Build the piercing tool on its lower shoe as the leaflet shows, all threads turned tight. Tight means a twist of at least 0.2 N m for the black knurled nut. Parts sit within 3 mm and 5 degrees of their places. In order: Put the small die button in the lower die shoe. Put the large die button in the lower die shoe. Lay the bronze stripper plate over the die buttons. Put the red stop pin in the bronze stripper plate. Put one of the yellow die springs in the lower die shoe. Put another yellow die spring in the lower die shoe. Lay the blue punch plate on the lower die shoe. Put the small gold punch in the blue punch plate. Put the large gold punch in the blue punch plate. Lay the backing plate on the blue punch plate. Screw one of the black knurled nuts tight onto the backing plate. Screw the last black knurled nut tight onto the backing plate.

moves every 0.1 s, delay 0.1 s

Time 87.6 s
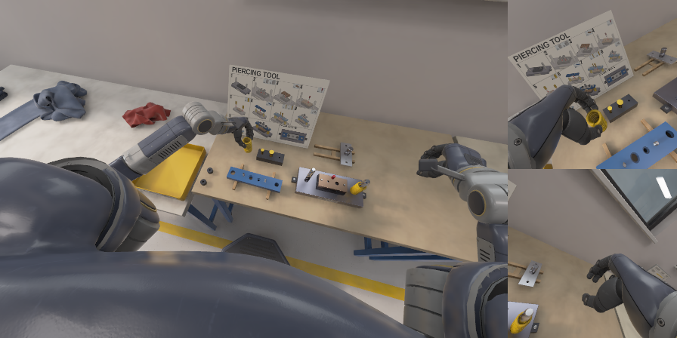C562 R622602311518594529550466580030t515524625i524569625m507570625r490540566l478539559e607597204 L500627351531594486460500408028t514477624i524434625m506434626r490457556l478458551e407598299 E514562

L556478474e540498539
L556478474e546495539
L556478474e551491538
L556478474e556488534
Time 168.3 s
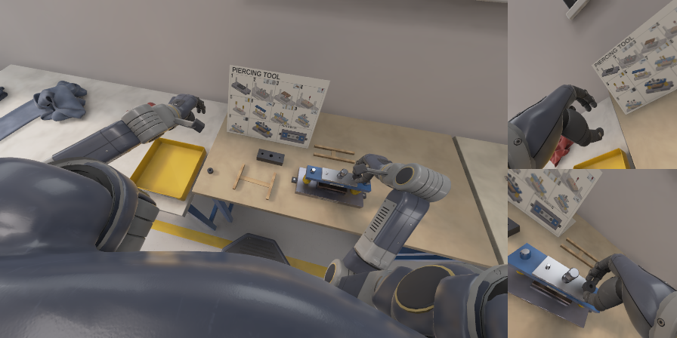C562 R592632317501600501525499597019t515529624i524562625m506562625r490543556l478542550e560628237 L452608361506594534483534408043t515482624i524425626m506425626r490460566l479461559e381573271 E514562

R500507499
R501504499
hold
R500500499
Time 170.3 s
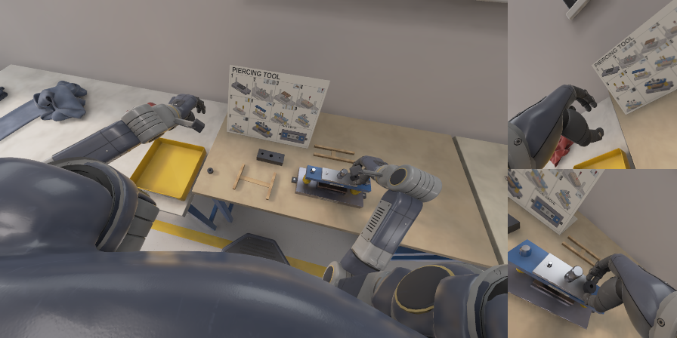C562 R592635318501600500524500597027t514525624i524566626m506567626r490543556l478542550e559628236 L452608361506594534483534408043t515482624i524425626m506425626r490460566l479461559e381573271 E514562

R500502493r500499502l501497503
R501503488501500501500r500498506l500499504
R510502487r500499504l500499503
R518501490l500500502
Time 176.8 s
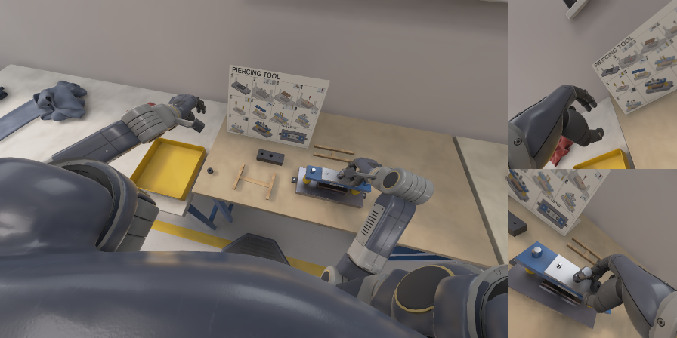C562 R588636315500600501523499597031t515526624i524567625m507576627r490540566l479539560e555628232 L452608361506594534483534408043t515482624i524425626m506425626r490460566l479461559e382573271 E514562

R528501491m499489497
R524501498m499488497
R510501512i497491499m500495499
R491500521i498492499m500500501
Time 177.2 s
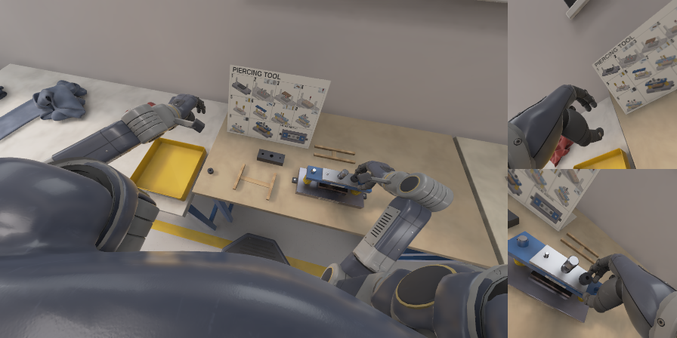C562 R597636314500600500524500597027t515526624i524570626m506566624r490540566l479539560e559628236 L452608361506594534483534408043t515482624i524425626m506425626r490460566l479461559e381573271 E514562

R476499522i500498500m500502501
R474499507i501501500
R480499486t506506500m500502500
R495500476t504507500
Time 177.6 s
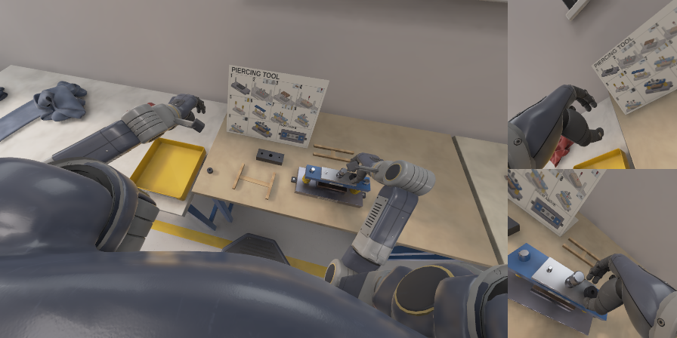C562 R589636320500600500524500597029t514523624i524567625m506567625r490540566l479539560e557628235 L452608361506594534483534408043t515482624i524425626m506425626r490460566l479461559e381573271 E514562

R511500481t501502500
R522501488m500495499
R529501490t499499500m499490498
R524501498m499488497
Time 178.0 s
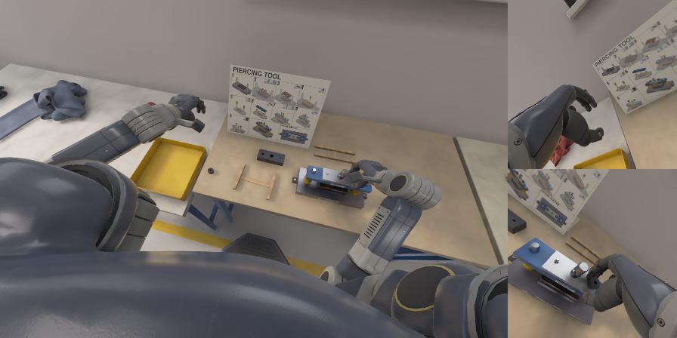C562 R593636314500600501523499597033t516527624i526573626m507575627r490540566l479539560e557628233 L453608361506594534483534408043t515482624i524425626m506425626r490460566l479461559e382573271 E514562

R511501512i497491499
R493500521i498491499m501500500
R476499522i499498500m500502501
R474499507
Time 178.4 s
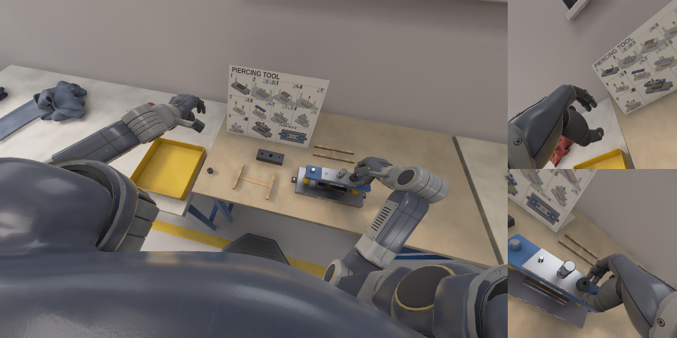C562 R594637320500600500524500597029t511523625i523566625m507566625r490540566l479539560e560628238 L452607361506594534483534408043t515482624i524425626m506425626r490460566l479461559e381573272 E514562

R480499485t507507500i500502500
R496500475t505507499
R511500481t501502500
R522501488
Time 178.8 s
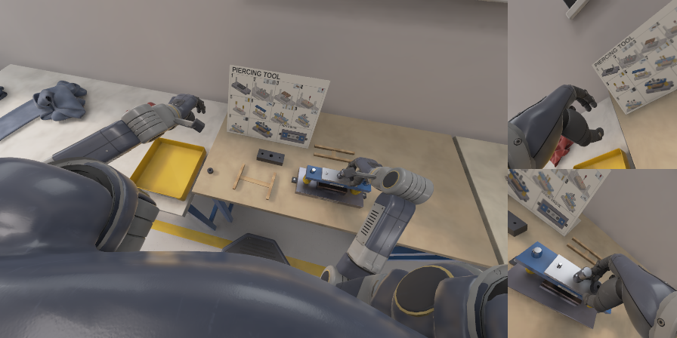C562 R589636315500600501523499597030t516527624i523568625m507575627r490540566l479539560e555628232 L452608361506594534483534408043t515482624i524425626m506425626r490460566l479461559e382573271 E514562

R529501490t499499500m499490497
R524501498m499488497
R510501512i498490499
R492500522i499492499m500500501
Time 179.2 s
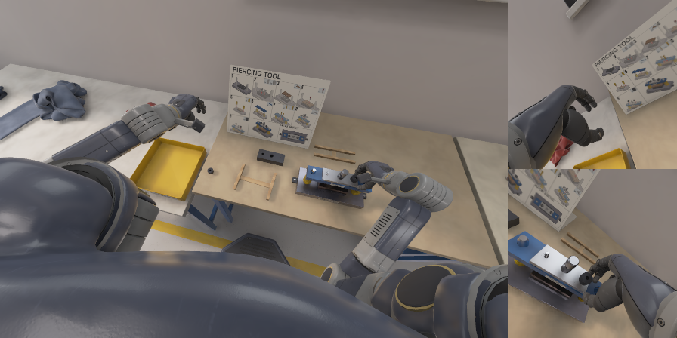C562 R597636315500600500524500597028t515526624i524570626m506566625r490540566l479539560e559628236 L452608361506594534483534408043t515482624i524425626m506425626r490460566l479461559e381573271 E514562

R477499522i500498500m500502501
R474499507i500501500
R480499485t507507500
R496499475t505507499m500501500
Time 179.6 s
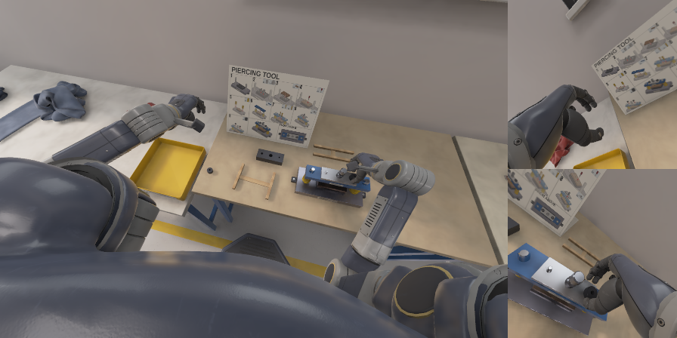C562 R588636320500600500524500597029t513523625i523567625m506567625r490540566l479539560e557628235 L452608361506594534483534408043t515482624i524425626m506425626r490460566l479461559e381573271 E514562

R511500481t501502500
R522501488m500495498
R529501490t499499500m499490497
R525501498m499488497
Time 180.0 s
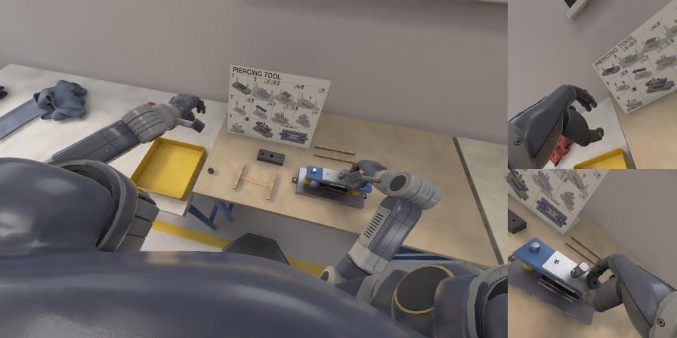C562 R593636314500600501523499597033t516526624i525574626m507574627r490540566l479539560e557628233 L453608361506594534483534408043t515482624i524425626m506425626r490460566l479461559e382573271 E514562

R510501512i498491499m500495499
R492500521i499492498m500500501
R476499522i500498500m500502501
R474499507i500501500
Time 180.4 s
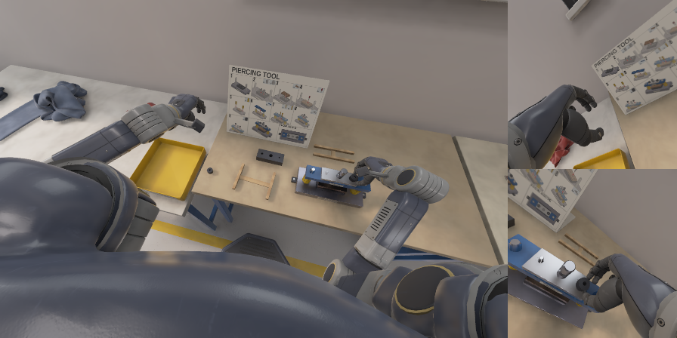C562 R594637320500600500524500597029t512522624i523566625m506566625r490540566l479539560e560628238 L452607361506594534483534408043t515482624i524425626m506425626r490460566l479461559e381573272 E514562

R480499485t506507500
R496499475t504507500
R512500481t501502500
R522501488
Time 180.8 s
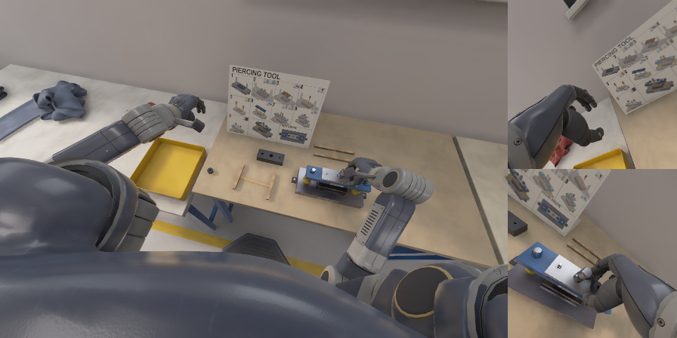C562 R589636315500600501524499597030t516526625i523568625m507575627r490540566l479539560e555628232 L452608361506594534483534408043t515482624i524425626m506425626r490460566l479461559e382573271 E514562

R529501490t499499500m499490497
R524501498m499488497
R510501512i498491499m500495499
R499500517i499492499m500500501
